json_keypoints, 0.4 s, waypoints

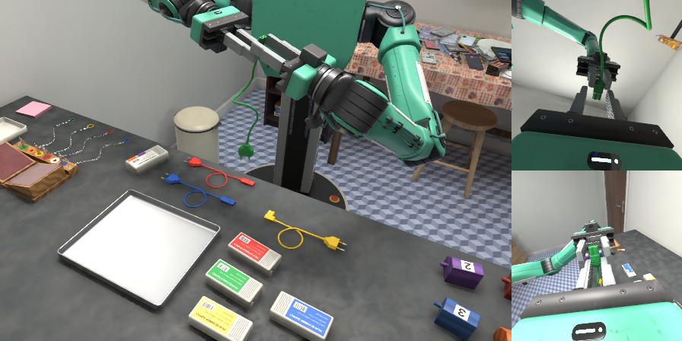R 611 -8 398, 36 90 -26, 93 -37 2, 17. L 616 10 417, -33 -91 26, 94 -34 0, 36. Camera 1272 182 670, -75 -20 -63, -29 95 5
{"right": {"points": [567.6, -115.2, 429.1, 593.5, -0.9, 397.2, 627.9, -14.5, 398.0]}, "left": {"points": [655.2, 119.0, 385.4, 641.8, 0.5, 416.7, 589.2, 19.7, 416.6]}}

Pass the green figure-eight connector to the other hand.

{"right": {"points": [567.4, -123.1, 432.3, 600.8, -12.9, 397.2, 619.4, -20.2, 397.7]}, "left": {"points": [659.8, 129.3, 383.2, 649.0, 9.7, 414.0, 590.7, 31.0, 413.6]}}
